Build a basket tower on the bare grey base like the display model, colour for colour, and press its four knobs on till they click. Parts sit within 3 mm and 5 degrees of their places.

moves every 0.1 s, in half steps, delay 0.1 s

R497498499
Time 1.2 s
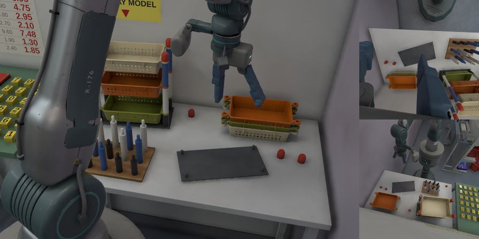C536 R525633454500600500411500545090e472523388

E506510
E519534
E535563
E544580
E542575
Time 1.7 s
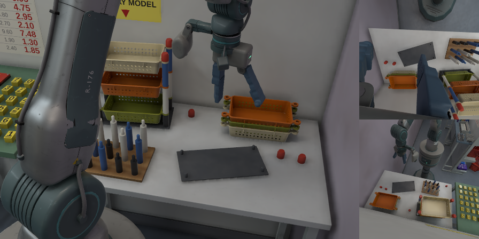C536 R525633454500600500411500545090e472523389

E528550
hold
hold
hold
hold
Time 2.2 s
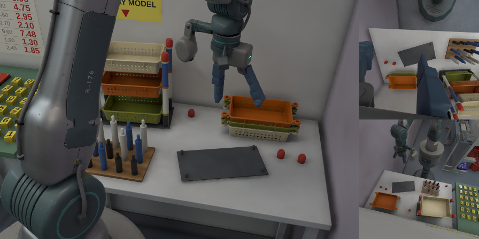C536 R525633454500600500411500545090e472523389

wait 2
R482494500500496500460
R464492505500490500460
R438500511500482500460
R418512514500476500460
R407520516500470500469
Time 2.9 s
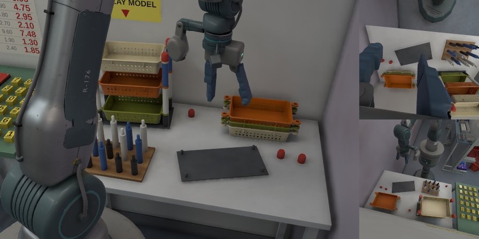C536 R518633455500600500408500539064e469522388

R404526516500466500500
R403530517500466500500
R406534518502466501500
R410534517502464502500
R411536515500464502500
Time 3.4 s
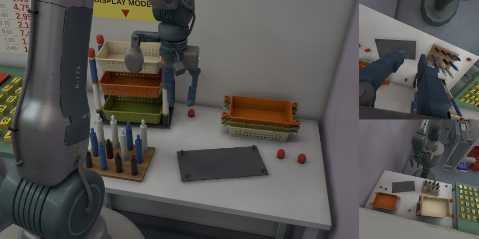C536 R493641460501600500400501510033e461521389

R412540515500464502500
R413542515500464502500
R414546513500464502500
R416550514502464502500
R419556513501466502500
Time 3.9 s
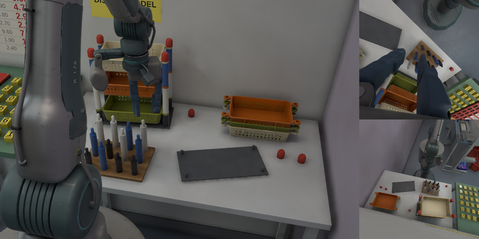C536 R470652464501600499403501476033e455523396

R422562513502468501500
R436566512502470501500
R450566508501474503500
R473556504501484503500
R489540498502492501500
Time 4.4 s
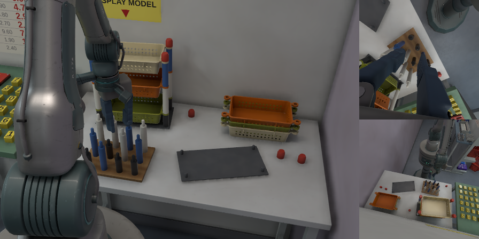C536 R451669468501600500414500449033e449529409

R499520497502496501500
hold
R501498498
hold
hold
hold
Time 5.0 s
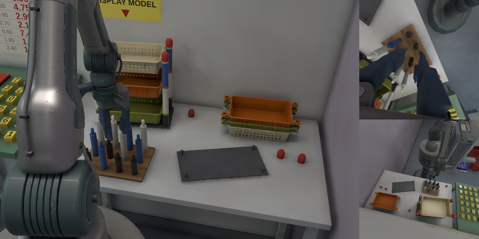C536 R449675468500600500416500446033e449532414

R502496497
R502494494
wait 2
R501498498
hold
R501514498
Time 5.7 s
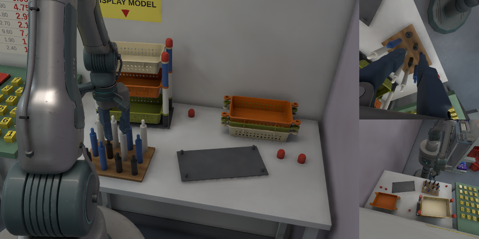C536 R450674468500600500416500446033e449532413

R504540498
R504570498
R504590498
R501592498500500500500
R499576497
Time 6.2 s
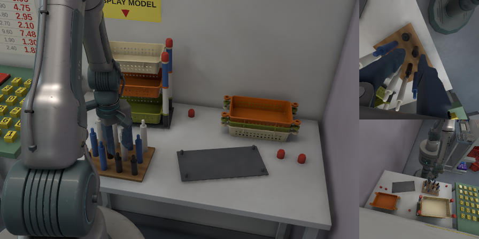C536 R450691468500600500416500446033e449539424

R500552496
R502528497
R503512499500500500477
R503502499
R503498499
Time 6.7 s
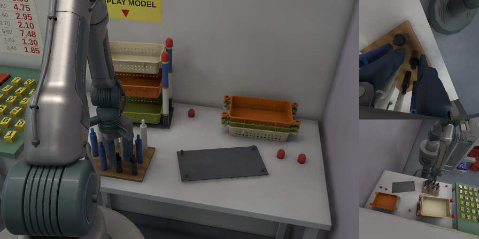C536 R450702468500600499416500446033e450549433

hold
hold
hold
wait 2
R501478498
R501456498
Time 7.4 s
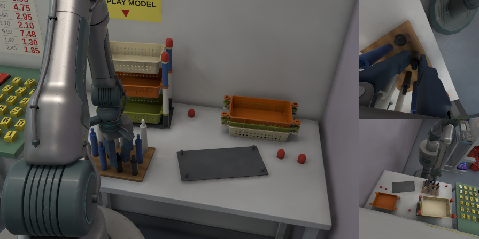C536 R451701468500600499416500446019e450549433

R502432497
R503418495
R516418494
R534430496500498500500
R558448502500494500500
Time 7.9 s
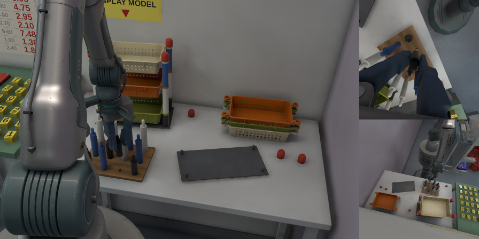C536 R453683468500600500416500445019e450537421

R579464511500492500500
R594480525500492500500
R599492537499492497500
R597504547500490497500
R595512553501490498500
